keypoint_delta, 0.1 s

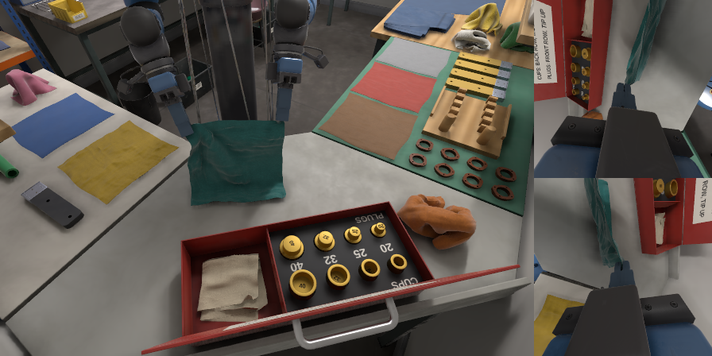R -193 431 502, 31 81 -49, 17 -56 -81, 2. L 28 429 546, -10 81 -58, -16 56 81, 0. Base. Camera 625, -1 77 64, 100 2 0

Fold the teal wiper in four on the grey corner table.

R498518514500499502499505509 L499517514498506509500502501 B500500500
